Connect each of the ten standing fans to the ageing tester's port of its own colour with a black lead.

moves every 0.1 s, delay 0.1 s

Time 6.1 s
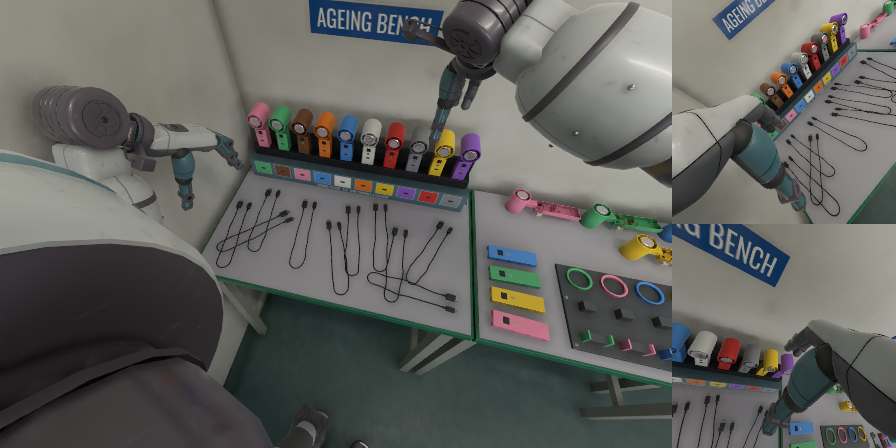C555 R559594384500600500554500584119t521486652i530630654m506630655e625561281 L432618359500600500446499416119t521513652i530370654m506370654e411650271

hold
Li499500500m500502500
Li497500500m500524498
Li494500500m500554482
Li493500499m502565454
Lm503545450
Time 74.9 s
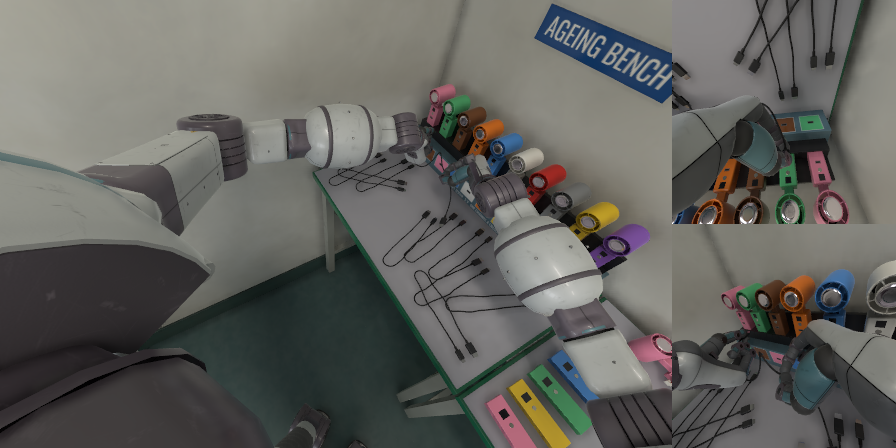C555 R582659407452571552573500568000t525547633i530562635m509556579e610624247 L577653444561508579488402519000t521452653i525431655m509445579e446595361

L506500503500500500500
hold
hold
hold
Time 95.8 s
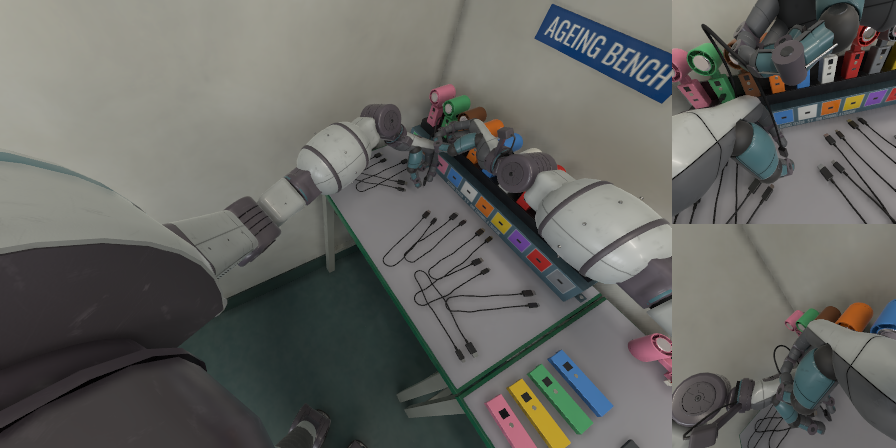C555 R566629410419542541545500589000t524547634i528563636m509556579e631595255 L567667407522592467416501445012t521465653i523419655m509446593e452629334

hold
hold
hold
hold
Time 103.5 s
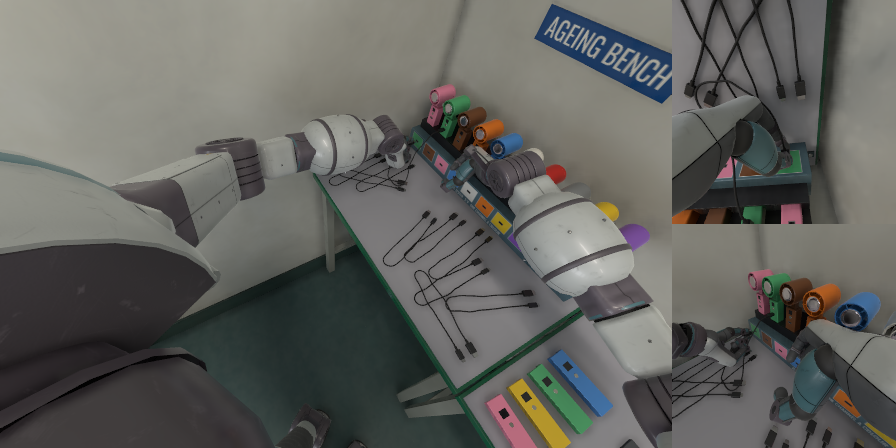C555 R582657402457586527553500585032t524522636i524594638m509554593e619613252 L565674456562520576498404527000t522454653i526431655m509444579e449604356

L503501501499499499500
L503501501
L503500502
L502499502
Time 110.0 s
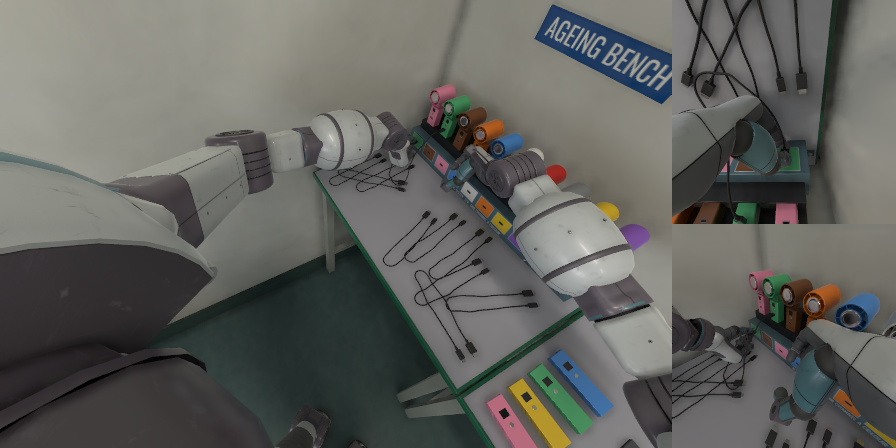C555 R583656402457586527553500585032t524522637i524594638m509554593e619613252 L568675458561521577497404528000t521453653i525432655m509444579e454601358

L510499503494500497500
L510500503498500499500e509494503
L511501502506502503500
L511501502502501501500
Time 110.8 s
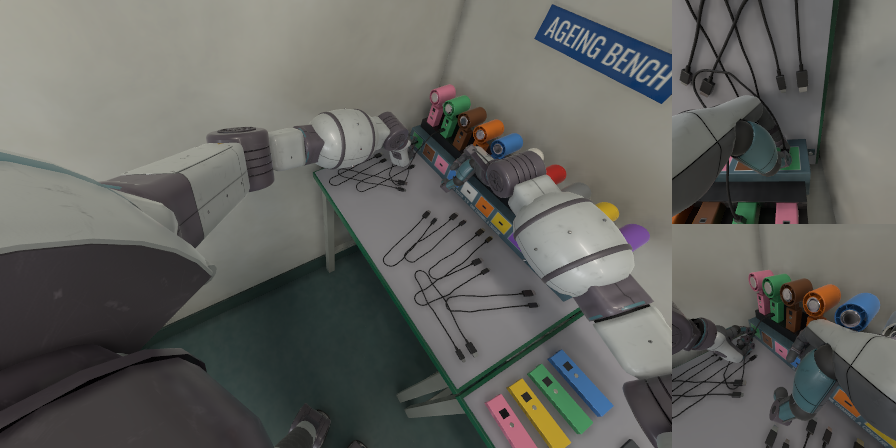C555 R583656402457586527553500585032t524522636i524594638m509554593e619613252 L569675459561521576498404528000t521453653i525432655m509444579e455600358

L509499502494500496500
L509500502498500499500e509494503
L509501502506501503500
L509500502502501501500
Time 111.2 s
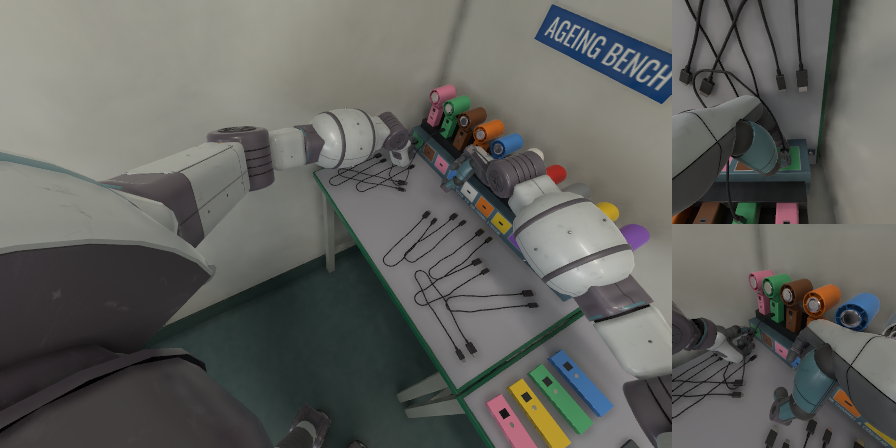C555 R583656402457586527553500585032t524522637i524594638m509554593e619613252 L569675459561521577497404528000t521452653i525432655m509444579e455599359

L509499503493500496500
L509499503494500497500
L509500502502501501500
hold
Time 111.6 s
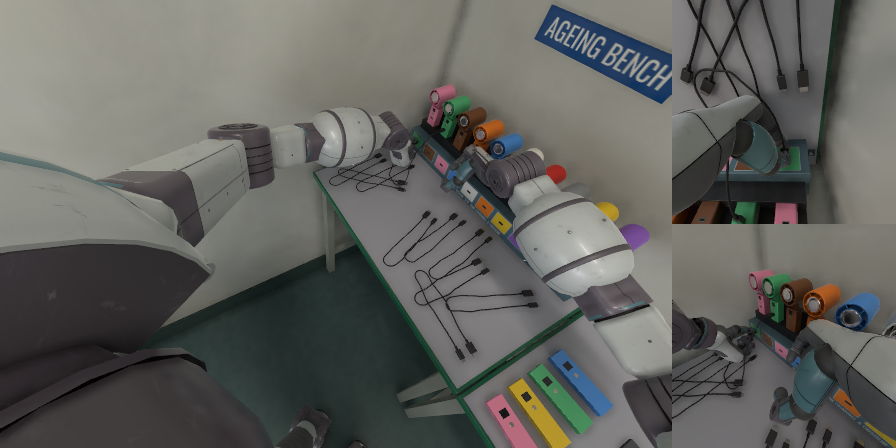C555 R583656402457586527553500585032t524522637i524594638m509554593e619613252 L569675459561522576496405531000t520452652i525431655m509444579e455598359

hold
hold
L509500502503502502500
L510500503505502503500
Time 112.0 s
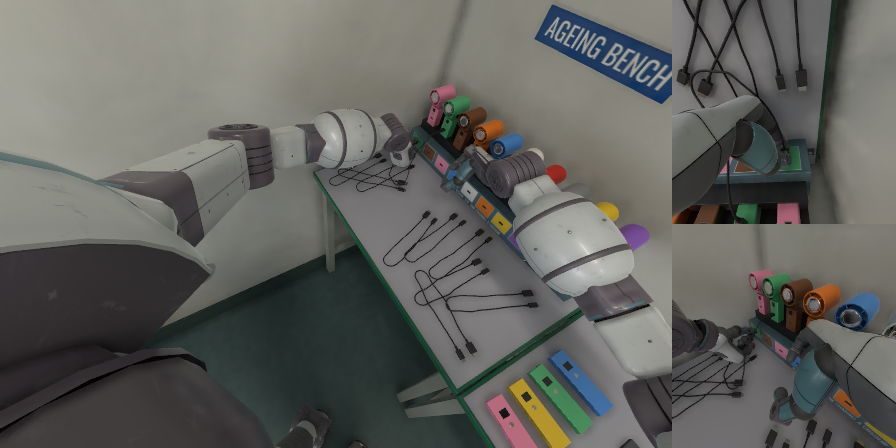C555 R583656402457586527553500585032t524522637i524594638m509554593e619613252 L569675459561521577498404527000t521452652i525431655m509444579e455599359

L510500503499501499500
L510499503492500495500
L510499503495500497500
L509500502501501501500
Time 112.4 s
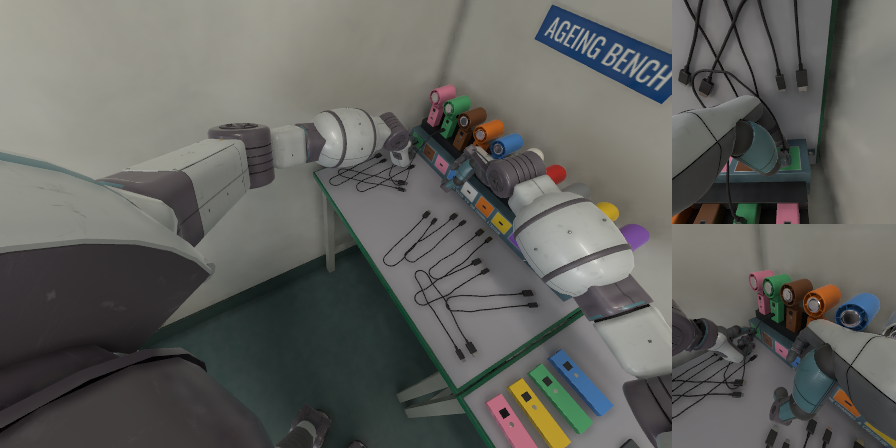C555 R583656402457586527553500585032t524522637i524594638m509554593e619613252 L569675459561522576496405531000t520452652i525431655m509444579e456598360

L507500501504501502500
L505500501
L502500500
L500500499
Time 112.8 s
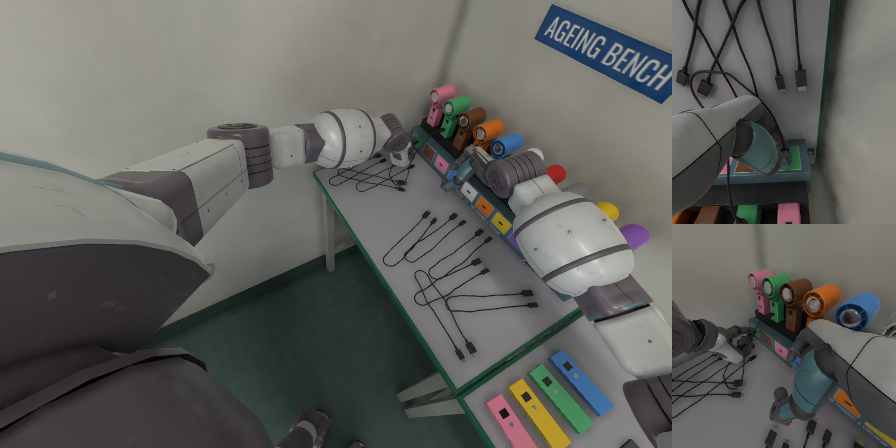C555 R582657402457586527553500585032t524522637i524594638m509554593e619613252 L568675459561521577498404528000t520452652i525431655m509444579e454598359

L500500499
L499500498
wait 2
L500500499t506465484i507537481
L501500500t505469487i506533484
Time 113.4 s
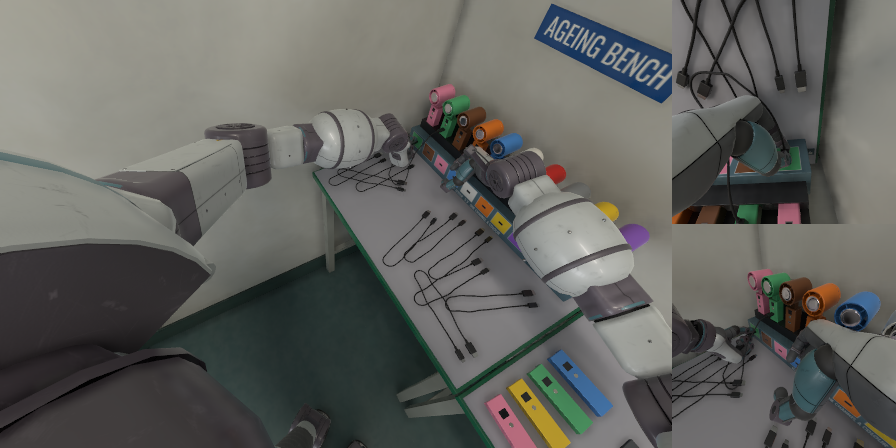C556 R582657402457586527553500585032t524522637i524594638m509554593e619613252 L568675458561521576497404528000t520452653i525432655m509444579e453598359

Lt504478491i504523489m500501503
Lt503497498i501504497m500500507
Lt502510500i499490499m500501511
Lt502512501i499488500m500501506
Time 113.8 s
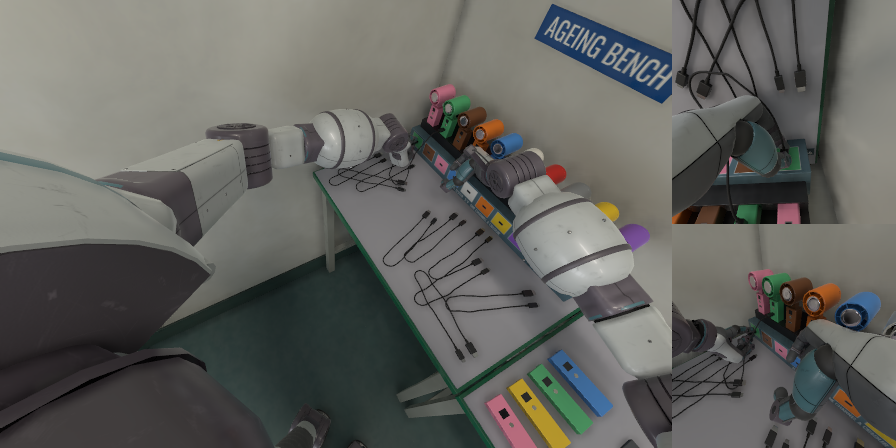C556 R582657402457586527553500585032t524522637i524594638m509554593e619613252 L568675458561521576498404528000t520455652i524429654m509445586e454598359

Lt501512501i498488500m500500503
Lt500505501i498490501m500500503
Li499492501
Rt500502497i500499497 L499502497t500499500m500500503
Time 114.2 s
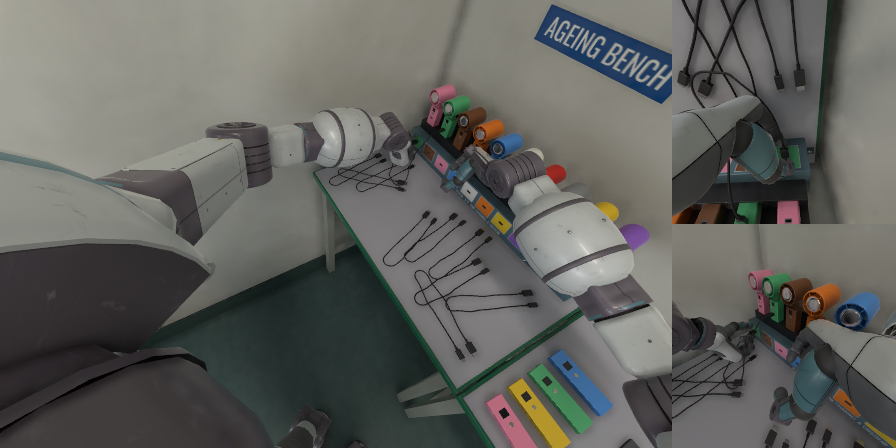C555 R582657402457586527553500585032t524522637i524594638m509554593e619613252 L568674459561521576498404528012t522466653i523421654m509446591e454598360

Rt500506497i501495497 L495497490i499493501
Rt500509497i501492498 L489490481500500499500
Rt500510499i501490500 L481477476i500501500
Ri501490500 L475468472i501504500
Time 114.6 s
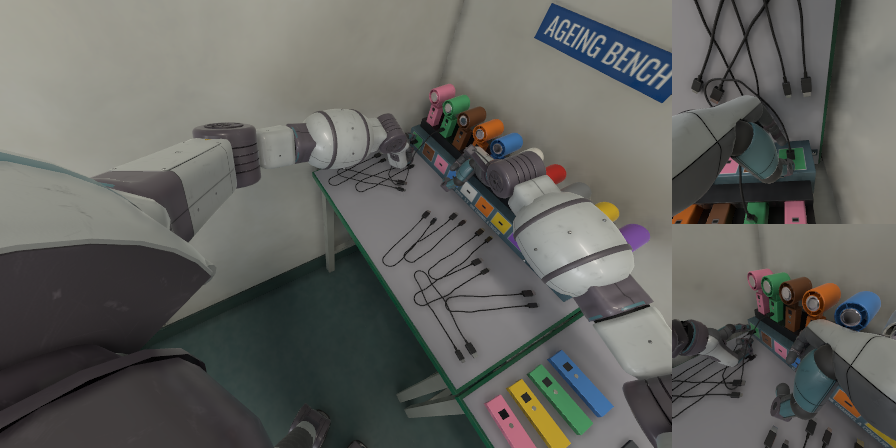C556 R582657402457586527553500585019t524531633i525586635m509554593e619613252 L564670452561521576498404528015t522465653i523415655m509445593e443597359

Rt501506500i501495500 L469460473i501505500
Rt501506500i501495500 L465454475i500503500
Rt500498500i500499500 L463452476497496497500
Rt500497499i501495499m500500499 L464455474493491495500
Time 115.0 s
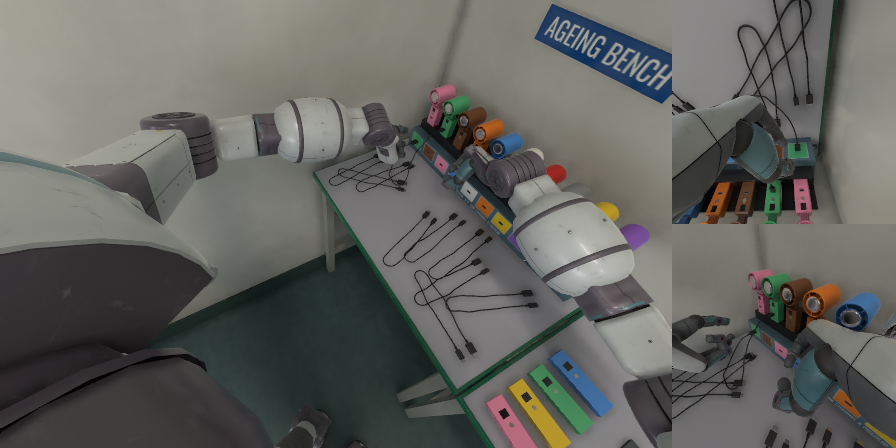C555 R582657402457586527553500585009t524537633i526579635m509554593e619613252 L551652441560521577496404529012t522465653i523419655m509445593e422591359

Rt500498500i500498500m500500501 L468466471487483490500
Rt500503500m500500501 L473476470482476486500
Rt500504500 L478486471480472484500
Rt500502500 L481489474479472484500
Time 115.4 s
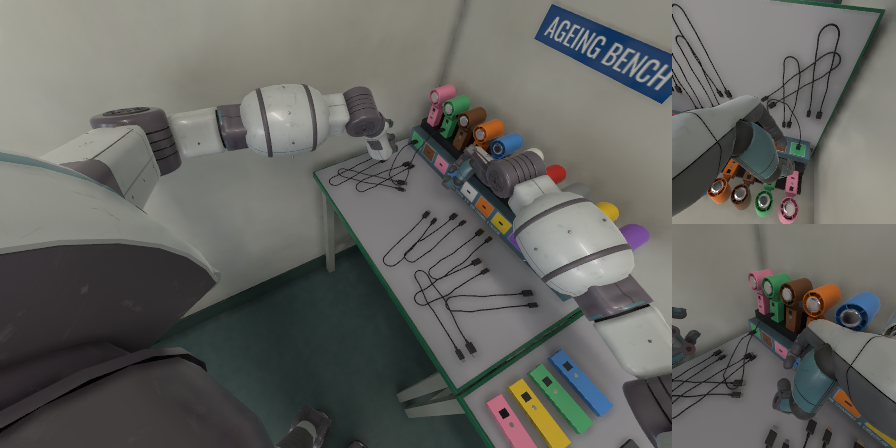C555 R582657402457586527553500585008t524537633i526577635m509554593e619613252 L538641430539530587469415544012t522465653i523419655m509445593e409589355

Rt500503499i500496499m500500498 L483491475479472484500
Rt500501500i500501500m499500500 L483492476479471484500e486503492
Ri500500499m499500500 L484493476479471484500
Rt500501500i500502500m500500501 L484493477479471484500
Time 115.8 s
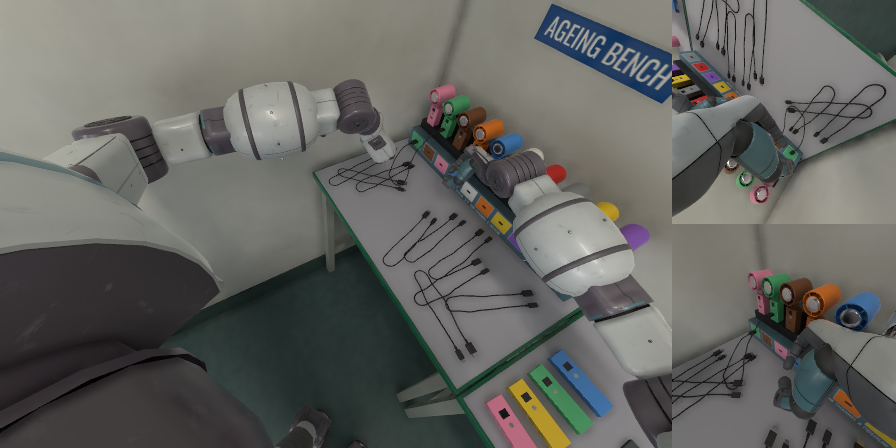C555 R582657402457586527553500585006t524538633i527576635m508554593e619613252 L530638420513550586434440545012t522465653i523419655m509445593e403590351

Rt500501500 L483493477479472484500
L482493478480472484500
L482493478480472485500
L482493478479471485500
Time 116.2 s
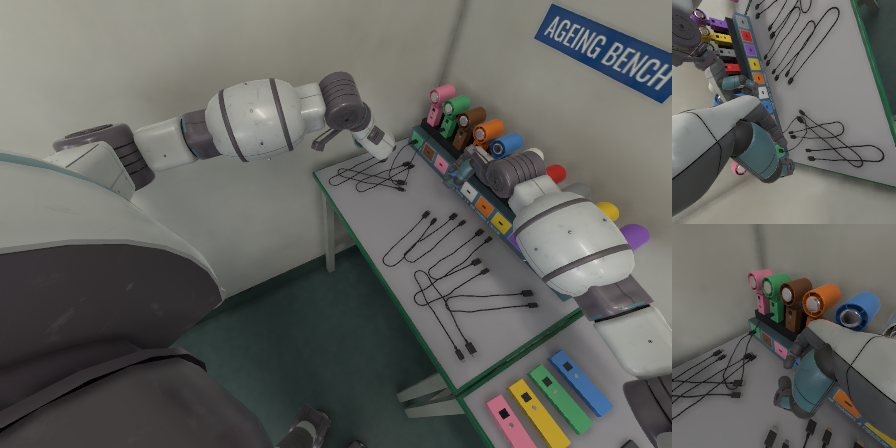C555 R582657402457586527553500585006t524539633i527577635m508554593e619613252 L522636409495572569409468526012t522465653i523419655m509445593e396592347

L482493479479471484500
L481494480479471484500
L481494480480472484500
L480494480480472485500
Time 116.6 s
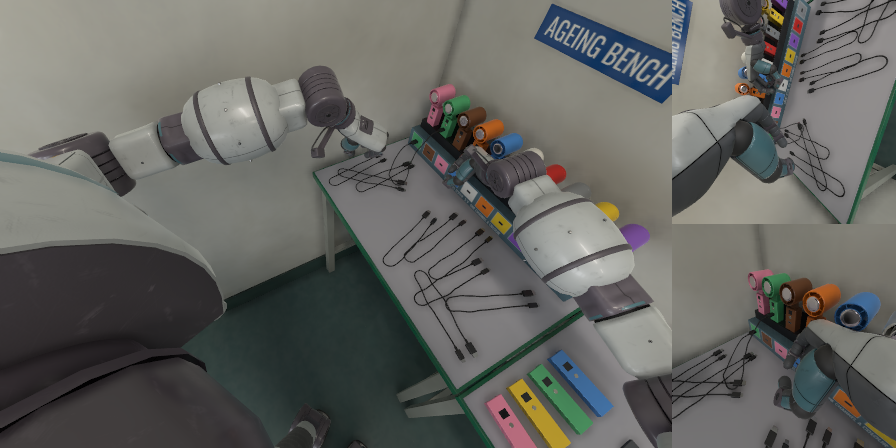C555 R582657402457586527553500585006t524539633i527577635m508554593e619613252 L514634400491590542401493492012t522465653i523419655m509445593e388592341

L479494479479472484500
L479495479479471484500
L478495480480471484500
L478496479480472485500
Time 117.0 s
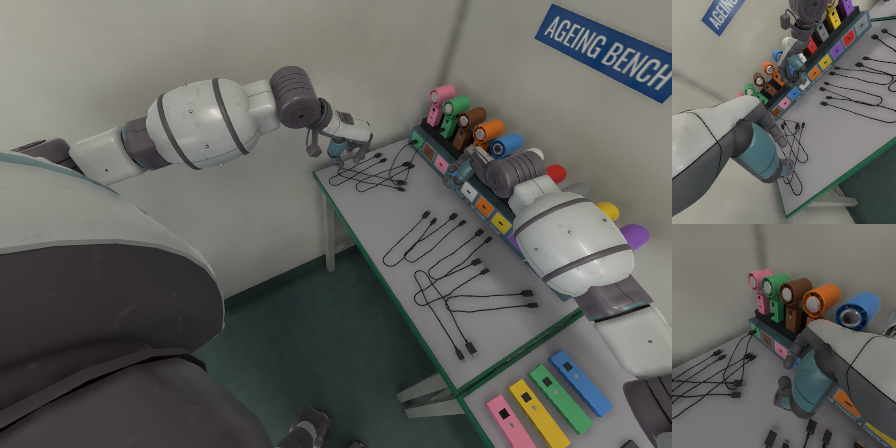C555 R582657402457586527553500585006t524539633i527577635m508554593e619613252 L506632390501599512412507453012t522465653i523419655m509445593e376589332

L478496480480473485500
L480497480481474486500
L482497483483477488500e475486478
L485498485486481490500
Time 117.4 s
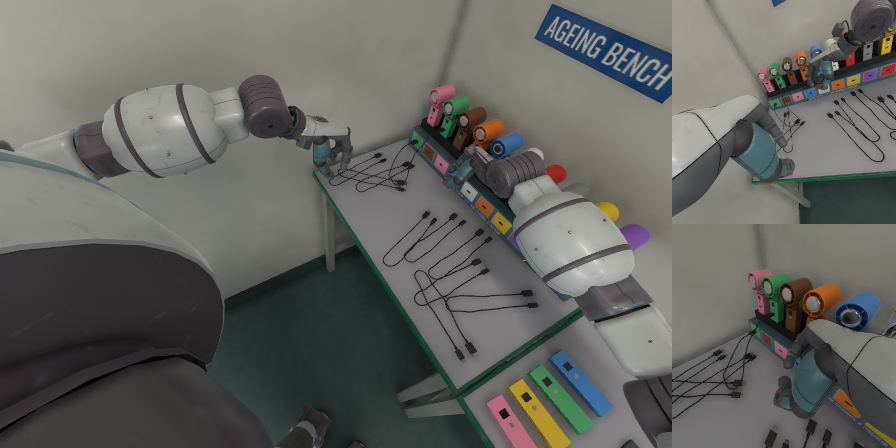C555 R582657402457586527553500585006t524539633i527577635m508554593e619613252 L499631381521597490436506423012t522465653i523419655m509445593e364582323

L489499490490486492500
L493500492493491495500
L496500496496495497500
L499499499
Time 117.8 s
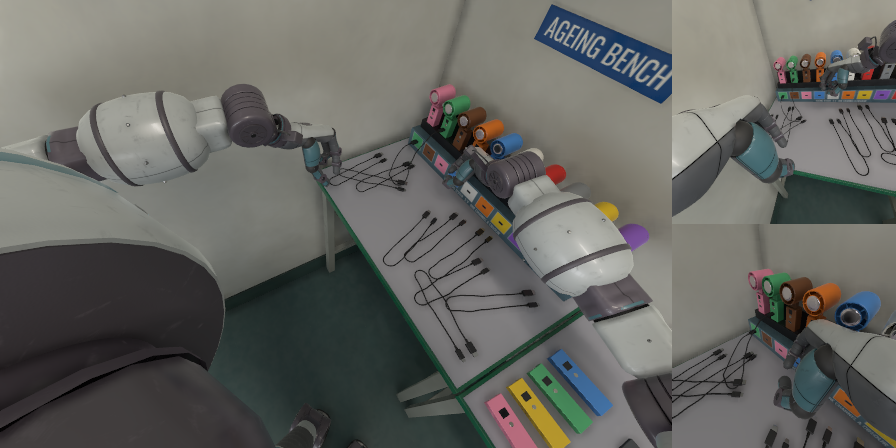C555 R583657402457586527553500585006t524539633i527577635m508554593e619613252 L496630378531594484449502414012t522465653i523419655m509445593e359580318

hold
hold
R493492503499500498500 L495509501500502501500
R485486507499499496500 L488520502500503500500
